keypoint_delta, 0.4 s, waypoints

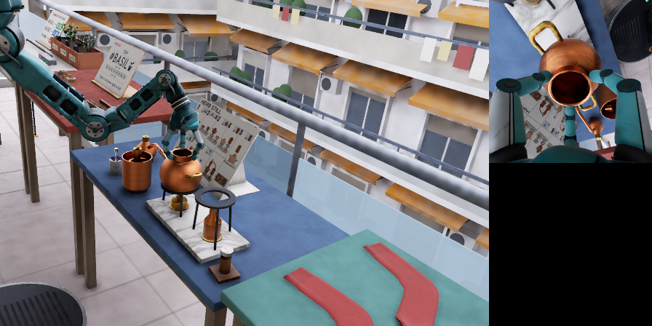R -142 599 1365, 0 100 0, -92 0 40, 70, tips 0 -43 152, 37 21 152, -38 22 152. Base. Camera 822, 4 41 91, 99 -11 0

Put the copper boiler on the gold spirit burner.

R500499500507500497494500503t500495500i505503500m496503500 B500500500
